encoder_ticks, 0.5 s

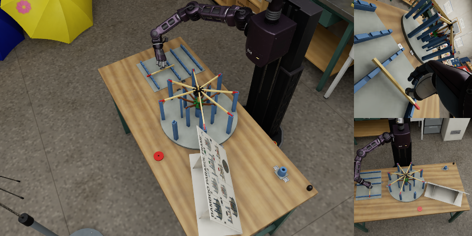R joints 71 69 -103 54 148 -65 -131, 455 -441 50, 28 -1 -96, 5 100 0, 15, tips 12 26 104, 20 54 106, 5 53 105, -9 33 56, -18 33 50. Torso joints 662. Base. Camera 1003 772 1310, -27 -52 -81, -85 53 -6
2854,2829,881,2665,3730,1313,562,15,12,26,104,20,54,106,5,53,105,-9,33,56,-18,33,50,662,0,0,2048

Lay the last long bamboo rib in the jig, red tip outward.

2784,2803,948,2614,3722,1305,542,15,12,26,104,20,53,106,5,53,105,-9,33,56,-17,33,50,661,0,0,2048
